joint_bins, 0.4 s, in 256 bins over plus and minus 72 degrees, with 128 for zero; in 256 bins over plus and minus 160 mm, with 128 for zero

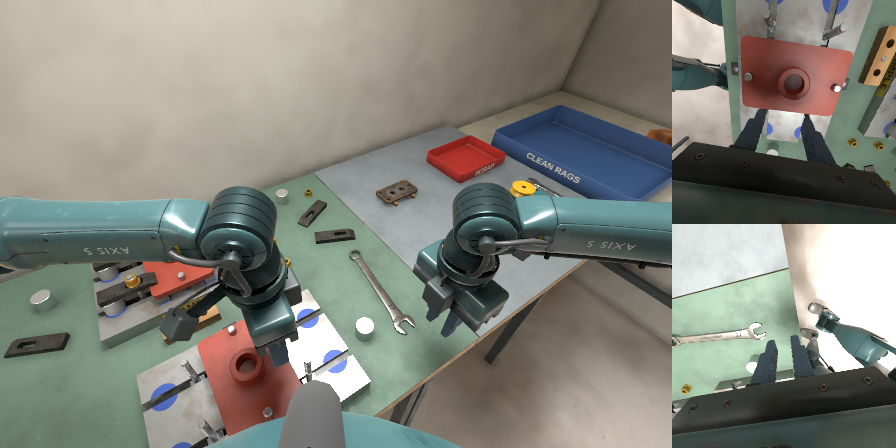R joints 78 51 -93 123 -103 84 -46, 361 -177 960, 0 0 -100, -87 -50 0, 20. L joints 79 31 -90 123 -101 90 25, 332 69 987, 0 -1 -100, 92 40 0, 50. Torso joints 474. Base. Camera 112 -5 1406, 72 -4 -69, -5 -100 0

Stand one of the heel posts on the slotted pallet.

123 100 127 106 123 126 136 116 129 156 129 128 130 125 82 116 128 128 128 128
